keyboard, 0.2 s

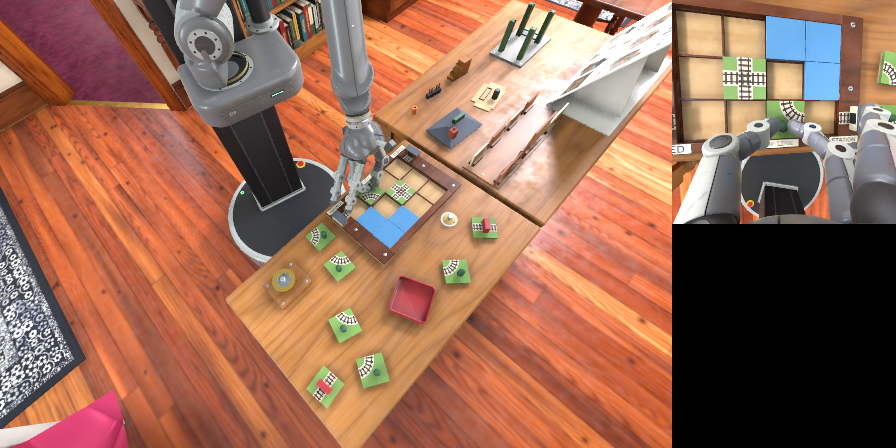R 27 708 478, 13 93 -35, -74 -15 -66, 9, tips 0 -18 175, 30 107 171, 0 14 177, -30 107 171. Base. Camera 753, -8 89 45, 100 9 0

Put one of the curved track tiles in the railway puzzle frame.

> d1 f1 s1 i1 j1 x9
